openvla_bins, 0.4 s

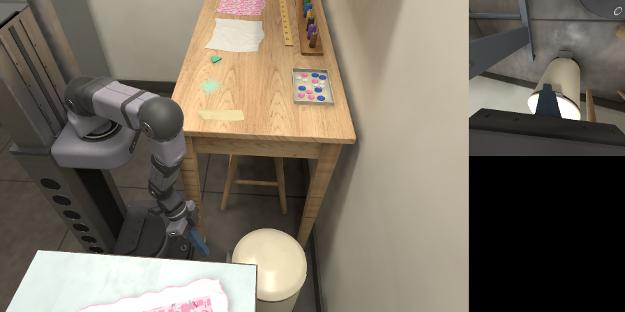R -96 310 1039, 42 81 41, 21 -53 82, 0. Camera 1382, -1 -68 -74

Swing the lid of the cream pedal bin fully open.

127 131 131 128 128 128 0
